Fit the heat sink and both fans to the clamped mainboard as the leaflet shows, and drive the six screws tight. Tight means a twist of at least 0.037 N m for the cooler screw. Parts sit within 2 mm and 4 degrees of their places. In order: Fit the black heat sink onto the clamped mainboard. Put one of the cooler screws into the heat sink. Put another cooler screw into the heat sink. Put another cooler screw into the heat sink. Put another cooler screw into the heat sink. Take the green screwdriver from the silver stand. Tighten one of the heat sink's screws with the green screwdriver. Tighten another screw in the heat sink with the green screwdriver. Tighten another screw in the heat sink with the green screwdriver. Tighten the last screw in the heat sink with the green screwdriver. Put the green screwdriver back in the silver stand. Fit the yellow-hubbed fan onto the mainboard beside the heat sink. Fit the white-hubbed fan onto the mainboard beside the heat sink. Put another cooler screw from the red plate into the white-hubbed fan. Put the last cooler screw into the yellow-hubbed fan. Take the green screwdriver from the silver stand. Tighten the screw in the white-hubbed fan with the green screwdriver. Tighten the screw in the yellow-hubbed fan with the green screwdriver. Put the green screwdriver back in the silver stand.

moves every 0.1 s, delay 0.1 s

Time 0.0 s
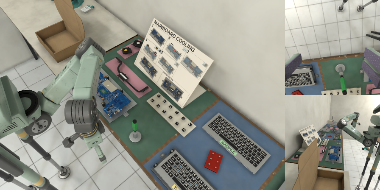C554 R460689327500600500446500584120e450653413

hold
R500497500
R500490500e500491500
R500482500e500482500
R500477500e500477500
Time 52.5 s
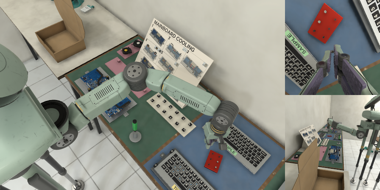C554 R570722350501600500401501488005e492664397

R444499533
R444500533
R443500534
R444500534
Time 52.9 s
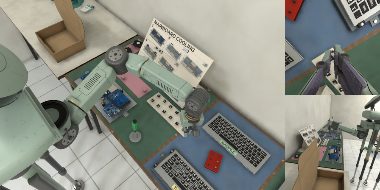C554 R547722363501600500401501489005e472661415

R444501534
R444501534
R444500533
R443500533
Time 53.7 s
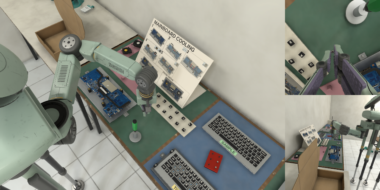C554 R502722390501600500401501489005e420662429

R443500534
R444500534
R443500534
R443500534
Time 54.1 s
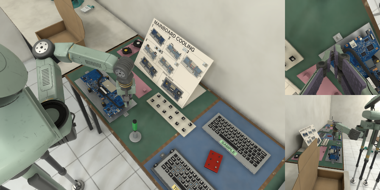C554 R479722403501600500401501490005e390667424

R444501533
R449504530
R456506527
R464510522
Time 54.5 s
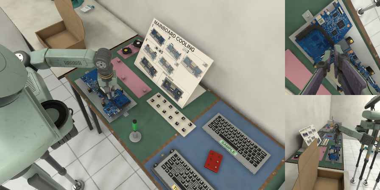C554 R457723415501600500401501490005e367674412

R475513516
R486514509
R495512504
R500507500
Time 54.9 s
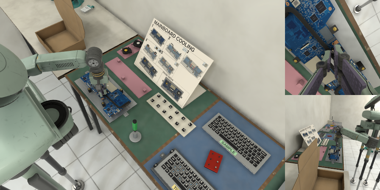C554 R450728420500600500400500490005e361678407

hold
R500500500
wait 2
R500501500
R500503500
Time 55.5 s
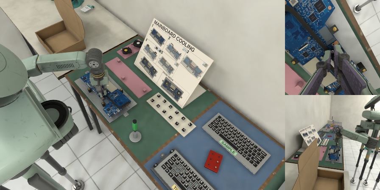C554 R450729420500600500401500490005e361678407

R500504500
hold
R500501500
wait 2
R500501500500501500506
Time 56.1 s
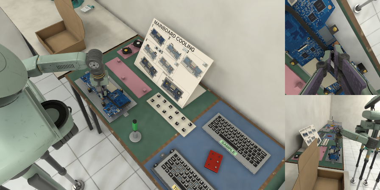C554 R450730420500600500401500490005e361679407

hold
hold
hold
R500500500
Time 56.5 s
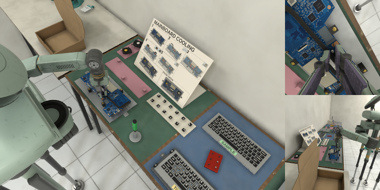C554 R450730420500600501400500491011e361679407

R500498500
R500495500
R500490500
R500489500
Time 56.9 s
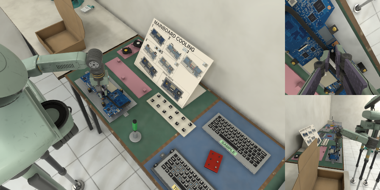C554 R450729420500600500400500491012e361678407

hold
hold
hold
R504488496500500500528
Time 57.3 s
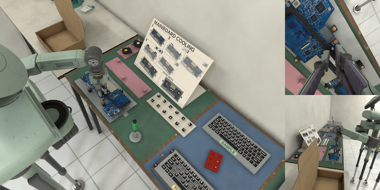C554 R450726420500600500400500491012e361677407

R509476490
R519465480
R527462471
R533458465
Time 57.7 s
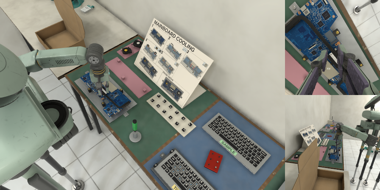C554 R456716414500600501400500491030e368668411

R535458461499500500500
R537461457
R539467453499499500500
R540476449499498500500
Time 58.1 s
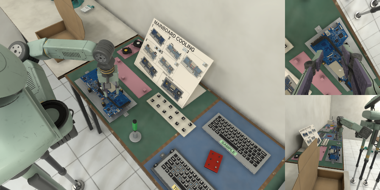C554 R470700398500600501400500491040e386653418

R540485446499497500500e561474511
R536496447e565492515
R532503450499499499500e566501514
R527507457e561508511
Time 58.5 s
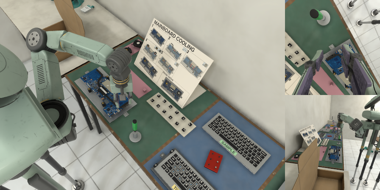C554 R485695377499600500401499488040e412646423

R521509465e549507506
R515509475e535505502
R510506484e523505501
R505503492e513506502
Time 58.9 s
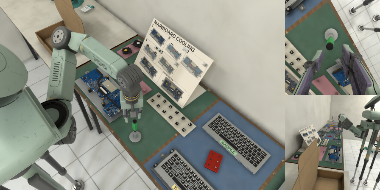C554 R493698364500600500401500487040e428647424

Re505505502
hold
hold
hold
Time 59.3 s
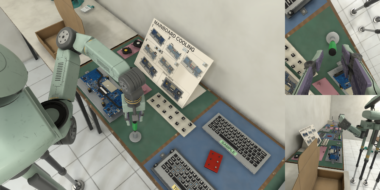C554 R494698363500600500401500487040e429649425

R500512500500497500500
R499524500500495501500
R499531501499494501500
R500530500499495500500
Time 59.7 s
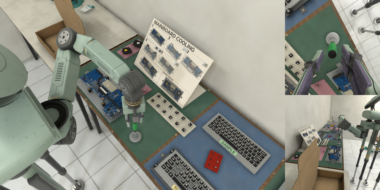C554 R494705363499600500401499483040e429651425

R500525500
R500519500500499500500
R500509500
hold
